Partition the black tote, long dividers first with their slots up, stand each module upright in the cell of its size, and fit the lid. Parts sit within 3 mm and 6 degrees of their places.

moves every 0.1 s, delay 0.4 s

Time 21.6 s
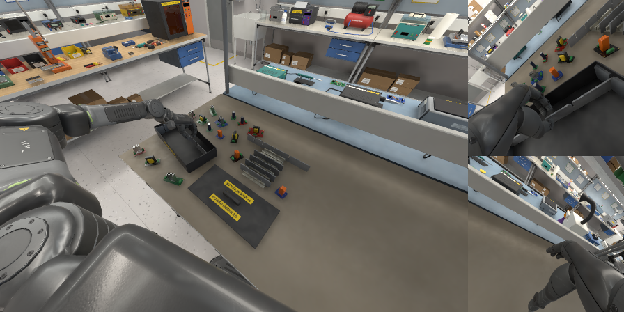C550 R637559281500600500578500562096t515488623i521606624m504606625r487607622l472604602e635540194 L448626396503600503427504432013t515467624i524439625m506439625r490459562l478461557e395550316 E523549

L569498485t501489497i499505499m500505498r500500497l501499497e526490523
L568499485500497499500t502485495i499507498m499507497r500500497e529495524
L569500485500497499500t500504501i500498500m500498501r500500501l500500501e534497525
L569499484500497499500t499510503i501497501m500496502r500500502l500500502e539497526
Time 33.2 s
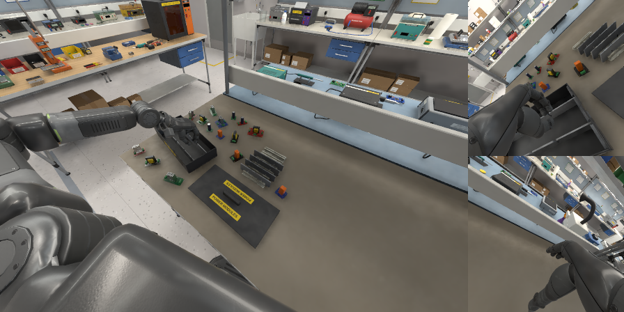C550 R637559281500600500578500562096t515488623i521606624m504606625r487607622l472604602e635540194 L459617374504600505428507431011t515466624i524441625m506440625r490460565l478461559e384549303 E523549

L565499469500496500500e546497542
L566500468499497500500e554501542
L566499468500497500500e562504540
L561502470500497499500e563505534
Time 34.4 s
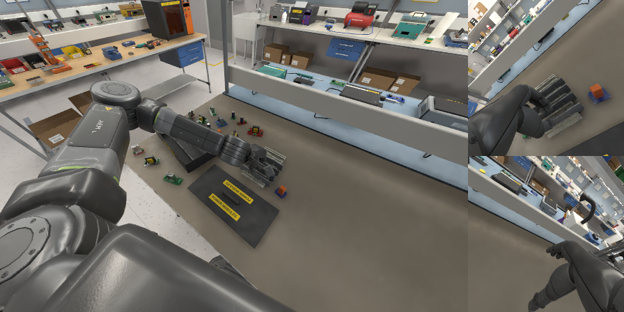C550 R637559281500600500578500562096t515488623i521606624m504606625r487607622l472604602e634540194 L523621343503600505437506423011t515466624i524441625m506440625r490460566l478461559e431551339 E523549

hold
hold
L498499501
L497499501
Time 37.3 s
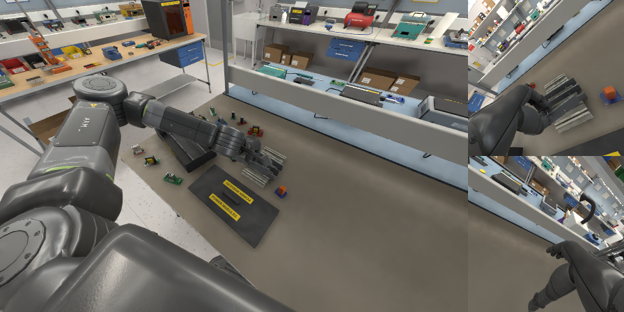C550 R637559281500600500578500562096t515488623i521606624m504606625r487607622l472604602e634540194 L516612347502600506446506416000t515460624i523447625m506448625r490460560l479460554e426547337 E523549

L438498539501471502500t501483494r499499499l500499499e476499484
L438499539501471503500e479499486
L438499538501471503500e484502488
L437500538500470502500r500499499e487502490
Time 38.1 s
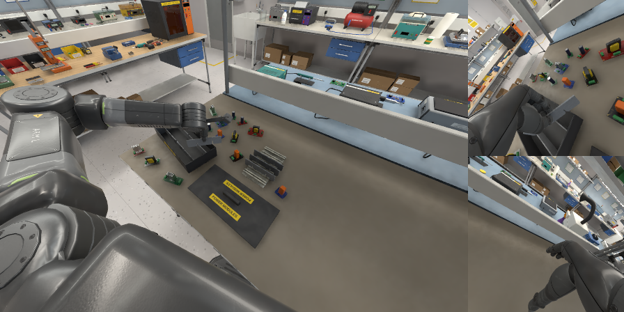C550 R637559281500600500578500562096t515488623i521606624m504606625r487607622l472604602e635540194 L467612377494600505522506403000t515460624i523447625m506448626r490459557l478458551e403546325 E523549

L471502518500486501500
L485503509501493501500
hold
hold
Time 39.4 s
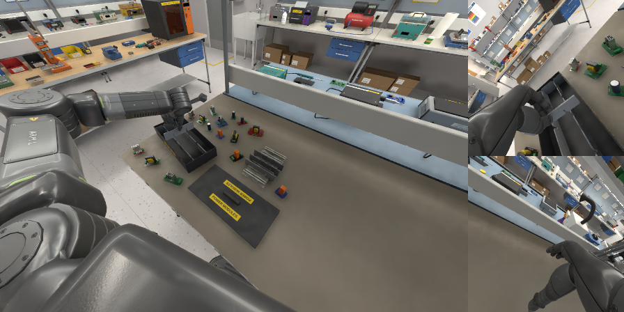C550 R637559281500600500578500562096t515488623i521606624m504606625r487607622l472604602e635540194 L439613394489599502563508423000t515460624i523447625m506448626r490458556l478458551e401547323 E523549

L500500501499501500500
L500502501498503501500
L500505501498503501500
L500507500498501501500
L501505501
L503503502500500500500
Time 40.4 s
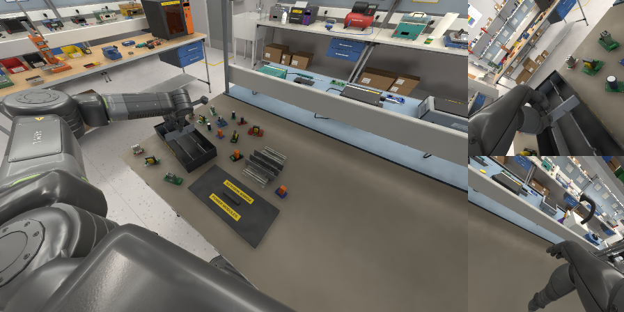C550 R637559281500600500578500562096t515488623i521606624m504606625r487607622l472604602e635540194 L439615394488599499561506421000t515460624i523447625m506448626r490458556l478458551e403548324 E523549

L499502499
L499501499502500498500
hold
hold
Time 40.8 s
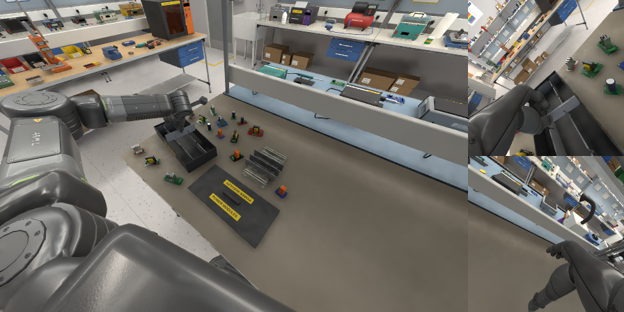C550 R637559281500600500578500562096t515488623i521606624m504606625r487607622l472604602e635540194 L439616395492600503561507421000t514460624i523447625m507448626r490457556l478458551e402548323 E523549

L500499500
hold
hold
hold
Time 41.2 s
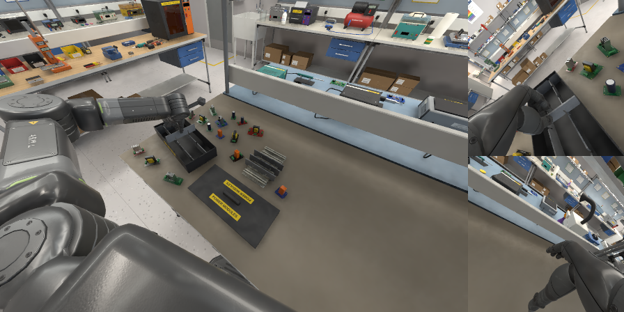C550 R637559281500600500578500562096t515488623i521606624m504606625r487607622l472604602e635540194 L439617394494600505562508422000t514460624i523447625m507448626r490457556l478458551e400549322 E523549

hold
L500498500
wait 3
L499503499501500498500
L498506498502499497500
L498509498
L499510499e500500500
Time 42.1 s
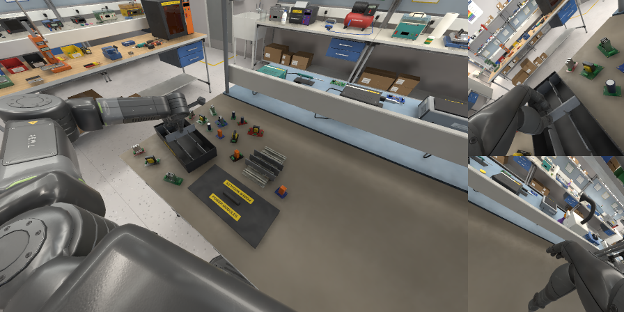C550 R637559281500600500578500562096t515488623i521606624m504606625r487607622l472604602e635540194 L439617394494600505562508422000t514460624i523447625m507448626r490457556l478458551e400549321 E523549

L500513500e502500502
L501515500e505502504
L500517500
L500517500t501488496i499506498m499507497
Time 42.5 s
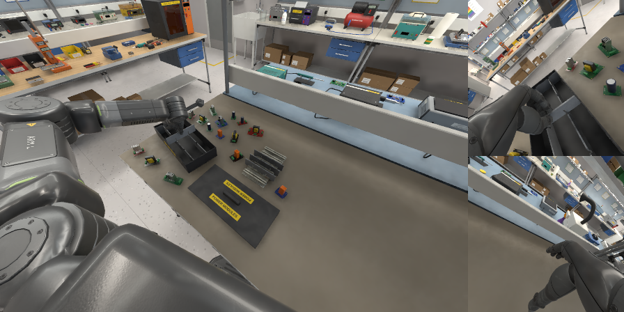C550 R637559281500600500578500562096t515488623i521606624m504606625r487607622l472604602e635540194 L439619394497600507562508422000t514460624i523447625m507447626r490457556l478458551e399550321 E523549

L500515500t500496499i500502499m500502499
L500510500t500501500i500499500m500499500
Lt500501500
Lt500501500i499498500m500498500
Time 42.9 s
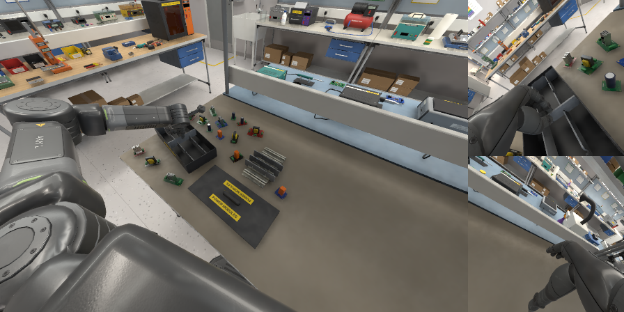C550 R637559281500600500578500562096t515488623i521606624m504606625r487607622l472604602e635540194 L439626394497600507563508422000t514460624i523447625m507447626r490457556l478458551e400551322 E523549

Lt500502500i500497500m500498500
Lt500505500i500494500m500493500r500501501l500501501
Li500496500r500502504l500500503
Lm499496499r500501503l500501503
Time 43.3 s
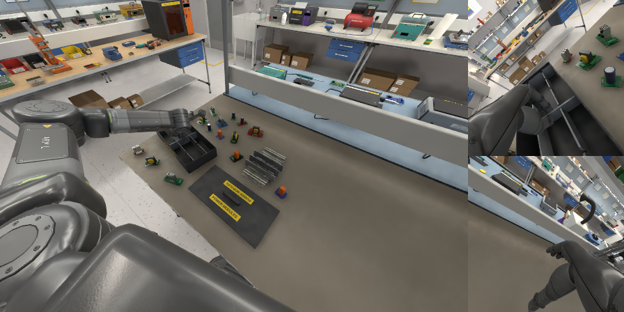C550 R637559281500600500578500562096t515488623i521606624m504606625r487607622l472604602e635540194 L439630394497600507562507422001t515462625i524445625m507446626r490457556l478458551e401553323 E523549

Li500499500r500501507l501502506
L500493500
L500485500l500500503
L502474499r500500502l500500502
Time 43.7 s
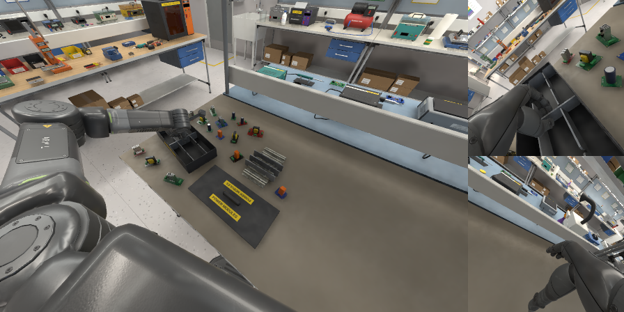C550 R637559281500600500578500562096t515488623i521606624m504606625r487607622l472604602e635540194 L439630394497600507562507422012t515467625i523440625m507439626r490459559l478459553e401553323 E523549

L505469497499502500500t500499500i500501500m500501500
L519473489499509500500
L537483481500517500500e498492499
L552492474500522500500
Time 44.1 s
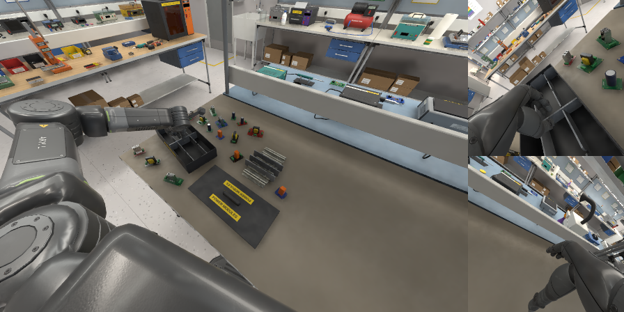C550 R637559281500600500578500562096t515488623i521606624m504606625r487607622l472604602e635540194 L439626394497600507563508422013t515467625i523439625m506439625r490460565l478460558e400552322 E523549

L559497471500525501500
L560499470499526501500
L560500469499527500500
L560499469499527500500e519497514
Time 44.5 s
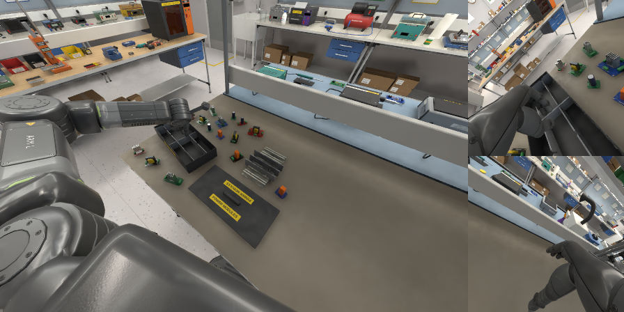C550 R637559281500600500578500562096t515488623i521606624m504606625r487607622l472604602e635540194 L448617389498600507550507414011t515466625i523440625m506440625r490460566l479461559e399549321 E523549

L559500469499526500500e523496516
L559500470500526500500e526497517
L560500470500526500500
L560499470499526500500
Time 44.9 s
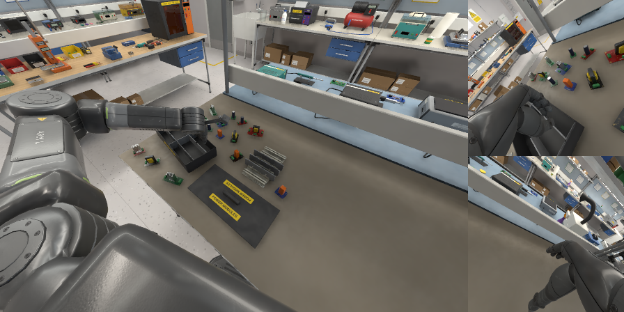C550 R637558281500600500578500562096t515488623i521606624m504606625r487607622l472604602e635540194 L472616377499600507516507402011t515466625i523440625m506440625r490460566l479461559e403548324 E523549

L559499470499526500500e532500516
L559499470499527499500e536498515
L557500470499526500500e538499514
L550505474499522500500e536502512
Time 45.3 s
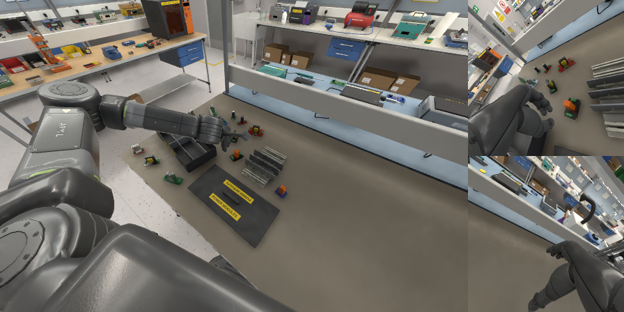C550 R637558281500600500578500562096t515488623i521606624m504606625r487607622l472604602e635540194 L496616365501600507481507402011t515466625i523440625m506440625r490460566l479461559e413547331 E523549

L540508480500517499500e529503509
L523512488500510499500e519505505
L509513495500505499500e508507502
L501509499e503507500
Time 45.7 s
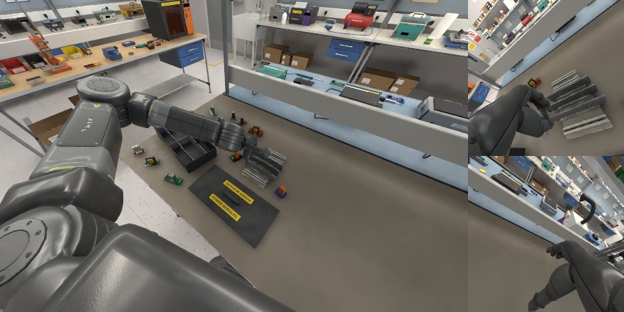C550 R637559281500600500578500562096t515488623i521606624m504606625r487607622l472604602e634540194 L520617353502600505447505415011t515466625i523440625m506440625r490460566l479461559e427548338 E523549

hold
L499500500500500500500
hold
hold
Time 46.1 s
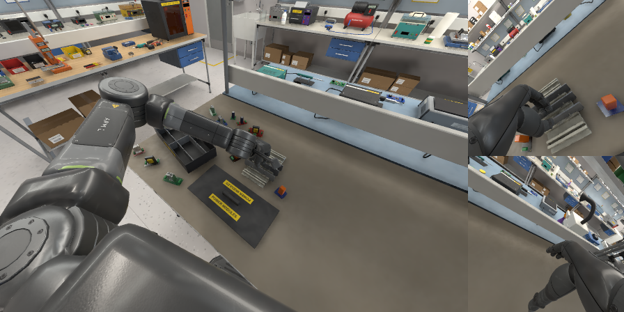C550 R637559281500600500578500562096t515488623i521606624m504606625r487607622l472604602e634540194 L528622349503600505437506423011t515466625i523440625m506440625r490460566l479461559e436549340 E523549

hold
hold
L498498501
hold
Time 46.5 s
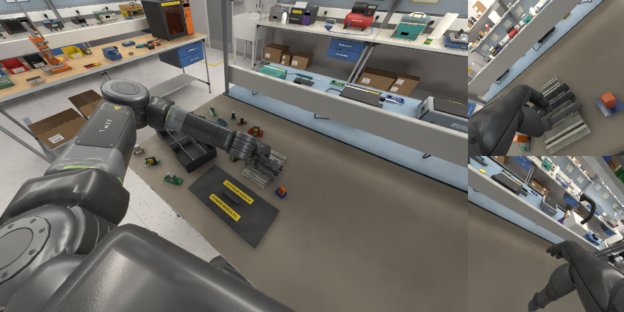C550 R637559281500600500578500562096t515488623i521606624m504606625r487607622l472604602e634540194 L528623349503600504437506423011t515466625i523440625m506440625r490460566l479461559e436551340 E523549

L498499500
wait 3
L499504500
L499510500
L499513500
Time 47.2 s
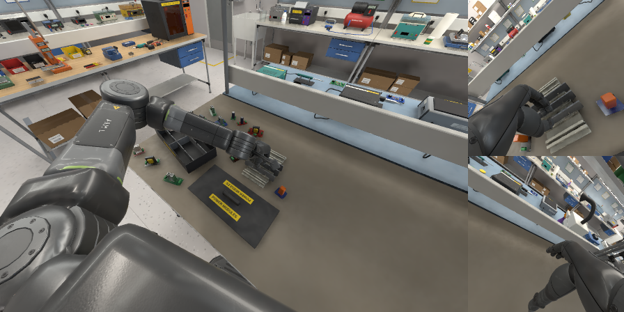C550 R637559281500600500578500562096t515488623i521606624m504606625r487607622l472604602e634540194 L528623349503600504437506423011t515466625i523440625m506440625r490460566l479461559e436550340 E523549

L498513500t500496500i500503500m500502500
L499509500t500494500i500505500m500504500
L499507499t500494500i500505500m500504500
Lt500494500i500505500m500505500
Lt500497500m500505500
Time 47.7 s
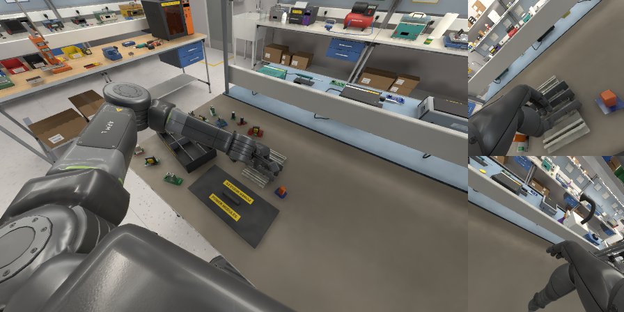C550 R637559281500600500578500562096t515488623i521606624m504606625r487607622l472604602e634540194 L528626349503600504437505423011t515466625i523440625m506440625r490460566l479461559e436553340 E523549

Lt500499499i500500499m500502500
Lt501491496i499504498m500502498
Lt502484494i499507497m500504497r500500497l500500497
Lt502480493i498509497m499507496l501500497
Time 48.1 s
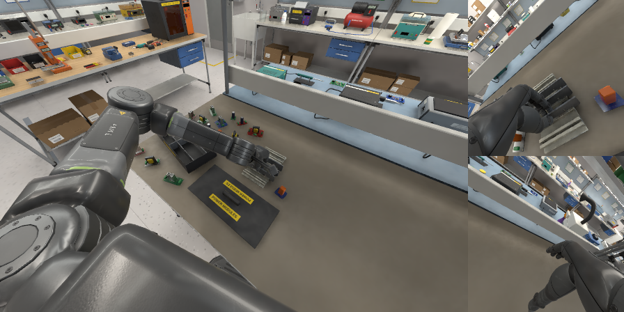C550 R637559281500600500578500562096t515488623i521606624m504606625r487607622l472604602e634540194 L528629349503600504437506423001t515461625i524445626m506445625r490460566l479461559e437555340 E523549

L499498500t502482493r500500497
L499491500i497510496r500500497l501499498
L499482500m500508496l500500498
L498469500r500500497l500500498e496479500
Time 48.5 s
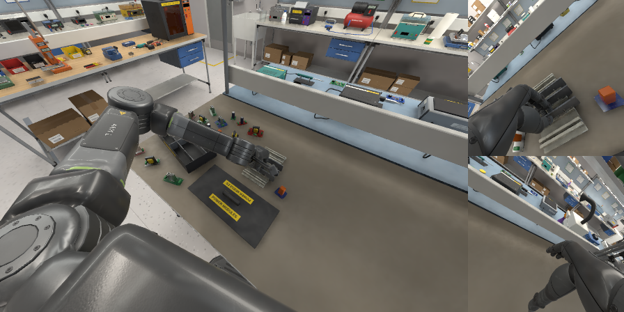C550 R637559281500600500578500562096t515488623i521606624m504606625r487607622l472604602e634540194 L528629349503600504437506423000t515459624i524446625m506445625r490460565l479461559e437555340 E523549

L495461502500498500500r500500497l500500498
L480463512500493501500
L463474522500487501500r500499498l500499498
L448488531500482501500e461493487
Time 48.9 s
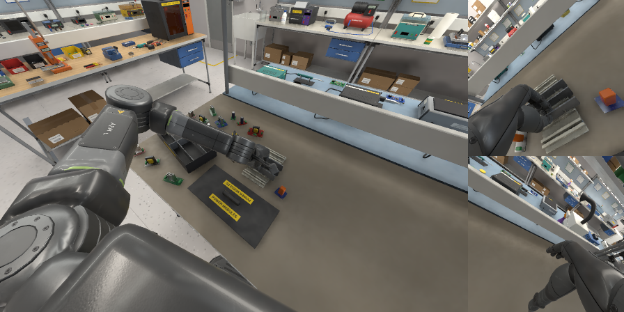C550 R637559281500600500578500562096t515488623i521606624m504606625r487607622l472604602e634540194 L528626349503600505437506423000t515458624i523446626m506445625r490460561l479460555e436553340 E523549

L441495535500479501500e461496485
L439499538500477501500r499499499l500499499e463497484
L438501538501477502500e465503483
L439498538501477502500e468500483
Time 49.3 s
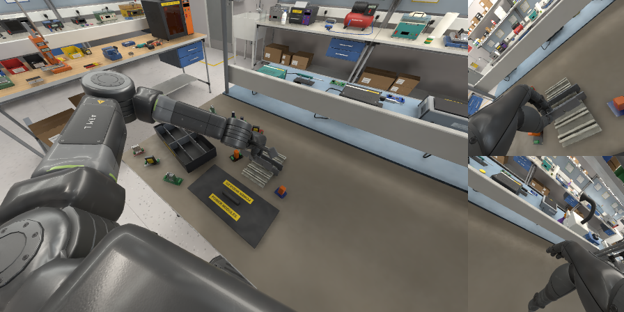C550 R637559281500600500578500562096t515488623i521606624m504606625r487607622l472604602e634540194 L521613353502600505444505417000t515459624i523446625m506445625r490459558l479460553e429545338 E523549

L438499538501477502500r500499499e474501484
L438500538500477501500e475500484
L439500538500478501500
L438499538501477502500
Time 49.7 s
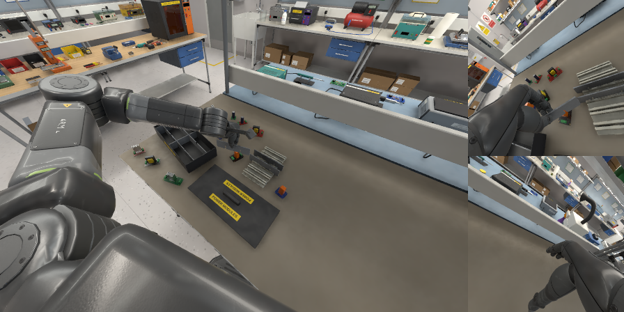C550 R637559281500600500578500562096t515488623i521606624m504606625r487607622l472604602e635540194 L498612367499600505471505404000t515459624i523446625m506445625r490458557l478459551e414544332 E523549

L438500538501477502500
L439500537501477502500e492500494
L439499538501478502500e498500498
L439498539501478502500e501499501
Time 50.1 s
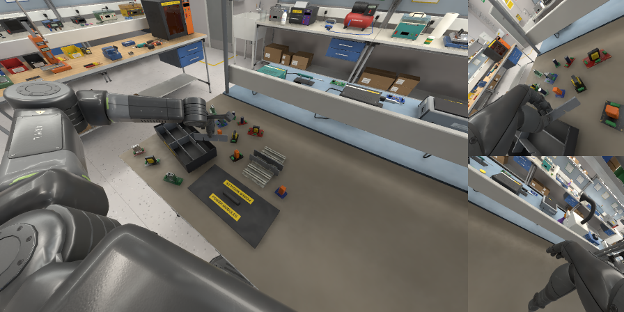C550 R637559281500600500578500562096t515488623i521606624m504606625r487607622l472604602e635540194 L473611382496600505501505400000t515459624i523446625m506445625r490457556l478458551e404545325 E523549

L440500537500478501500e505501504
L445499535501479501500
L451499531501481502500
L466501522501487502500
